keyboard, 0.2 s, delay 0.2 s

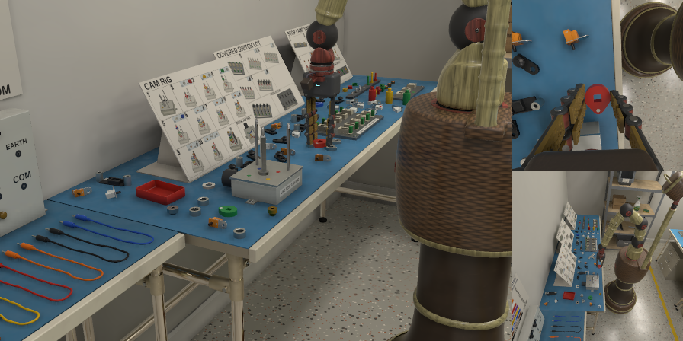R 167 508 1590, 0 100 0, 85 0 -53, 38. Base. Camera 615, -1 35 93, 100 2 0

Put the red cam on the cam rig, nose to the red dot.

> a23 r39 s20 q19 x9
